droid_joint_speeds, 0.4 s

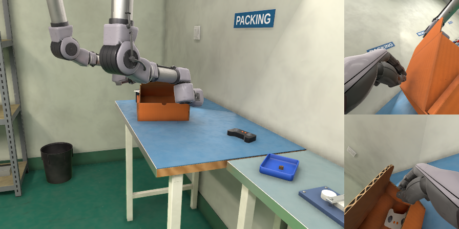R joints -13 2 93 72 -23 1, 459 -139 107, 44 82 -36, 88 -47 0, 0, tips 14 38 124, 21 51 125, 5 52 125, -12 43 56, -28 40 51. L joints 3 2 77 95 -73 -100, 434 24 126, 25 -75 -61, -19 58 -79, 0, tips 15 -44 123, 21 -54 125, 5 -50 124, -12 -41 60, -27 -38 55. Torso joints 626. Base. Camera -531 -857 377, 75 60 -28, 64 -77 4

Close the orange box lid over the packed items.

[0.00, 0.00, 0.00, 0.00, 0.00, 0.00, 1.00, 0.000, 0.000, 0.000, 0.000, 0.000, 0.000, 0.000, 0.000, 0.000, 0.000, 0.000, 0.000, 0.000, 0.000, 0.000, 0.00, 0.00, 0.00, 0.00, 0.00, -0.01, 1.00, 0.000, 0.000, 0.000, 0.000, 0.000, 0.000, 0.000, 0.000, 0.000, 0.000, 0.000, 0.000, 0.000, 0.000, 0.000, 0.000, 0.000, 0.000, 0.000]
